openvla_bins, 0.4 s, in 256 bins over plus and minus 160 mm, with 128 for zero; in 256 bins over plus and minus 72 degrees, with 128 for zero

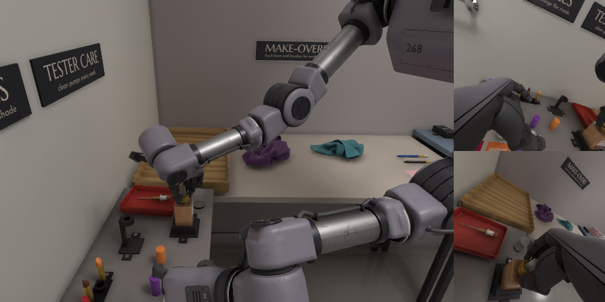R -121 123 806, -2 90 43, 41 -39 83, 25, tips 15 25 124, 22 66 126, 5 64 125, -12 43 56, -28 40 51. L -81 217 538, -23 18 96, 96 -10 25, 46, tips 15 -4 124, 24 -88 126, 5 -43 74, -11 -40 66, -27 -38 59. Base. Camera 574, 2 -90 -43

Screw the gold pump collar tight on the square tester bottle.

128 128 128 129 83 107 83 128 125 128 128 131 127 128 131 129 128 128 128 128 128 128 128 128 128 128 128 128 124 128 128 128 128 128 128 128 128 128 128 128 128 128 128 128 128 128 128
